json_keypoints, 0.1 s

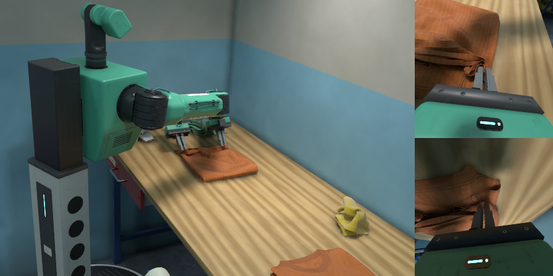R 711 -107 840, -17 -48 -86, 92 -38 3, 6. L 527 -19 840, -31 -70 -64, -91 41 0, 6. Base. Camera -991 -1295 1696, 74 56 -37, 62 -78 6
{"right": {"points": [731.9, -49.4, 943.4, 699.4, -102.3, 839.8, 723.0, -112.1, 840.6]}, "left": {"points": [564.6, 65.2, 917.0, 514.9, -13.6, 840.3, 538.9, -24.4, 840.3]}, "base": [0.0, 0.0, 0.000]}

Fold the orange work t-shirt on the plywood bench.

{"right": {"points": [733.1, -44.4, 942.0, 700.4, -96.6, 838.1, 725.4, -107.0, 839.0]}, "left": {"points": [566.4, 69.2, 917.1, 516.9, -8.4, 838.9, 542.1, -19.7, 839.1]}, "base": [0.1, 0.1, 0.000]}
